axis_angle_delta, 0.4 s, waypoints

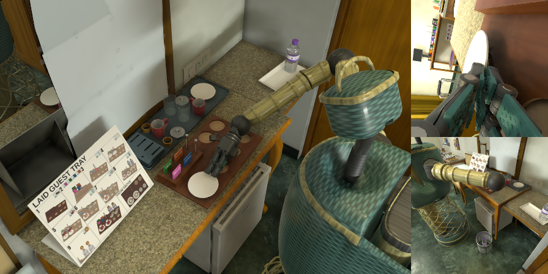R 555 -35 805, -12 93 -33, 4 -33 -94, 3. Base. Camera -113 799 2178, 44 -52 -74, -76 -65 0

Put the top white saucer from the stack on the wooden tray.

position: 0.0 0.2 -1.1; rotation: -0.26 -0.40 -0.88 0.1; gripper: 1.8
base: 0.0 0.0 0.0
